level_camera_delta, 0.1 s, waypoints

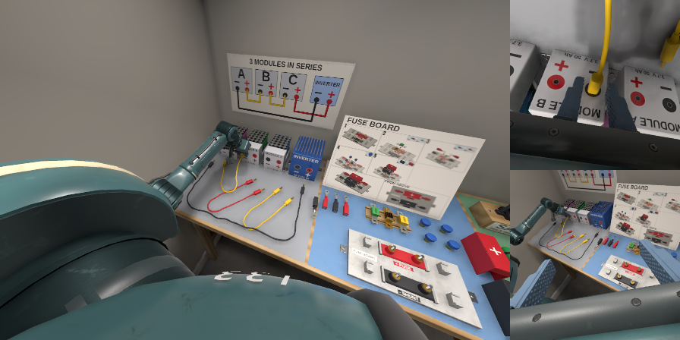R 404 86 -64, -26 40 88, 96 2 28, 110. L -58 491 638, 21 85 49, -92 0 39, 30. Base. Head 34 43. Camera 566, 0 68 73, 100 0 0

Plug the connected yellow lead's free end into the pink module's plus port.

R500500500 L494488493500500500500 B500500500 E498500
